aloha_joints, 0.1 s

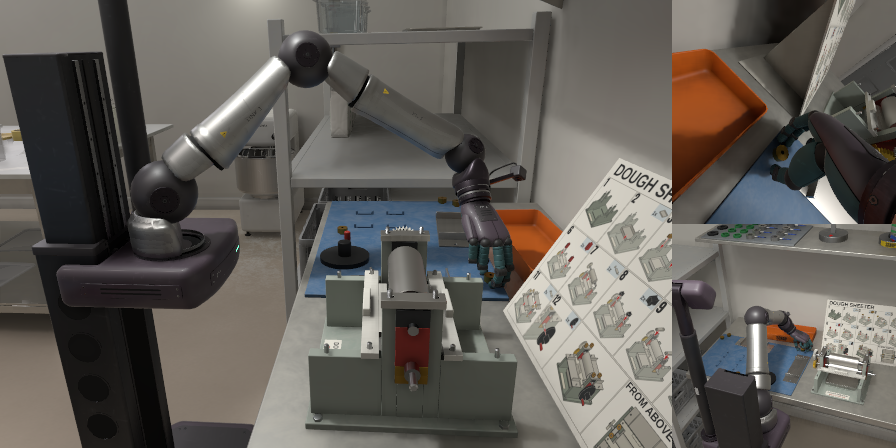R joints -22 51 -15 72 -30 60 103, 656 26 23, 0 0 -100, 26 -97 0, 36, tips 15 21 124, 24 72 125, 6 73 125, -10 41 66, -21 39 59. Torso joints 575. Base. Camera 450 -843 439, -9 94 -34, 100 8 -2
[-0.385, 0.887, -0.261, 1.251, -0.519, 1.052, 1.799, 0.38, 0.015, 0.021, 0.124, 0.024, 0.072, 0.125, 0.006, 0.073, 0.125, -0.010, 0.041, 0.066, -0.021, 0.039, 0.059, 0.575, 0.000, 0.000, 0.000]

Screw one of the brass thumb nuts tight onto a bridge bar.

[-0.385, 0.887, -0.261, 1.252, -0.519, 1.052, 1.799, 0.14, 0.015, 0.033, 0.124, 0.024, 0.061, 0.125, 0.006, 0.061, 0.125, -0.010, 0.041, 0.066, -0.021, 0.039, 0.059, 0.575, 0.000, 0.000, 0.000]
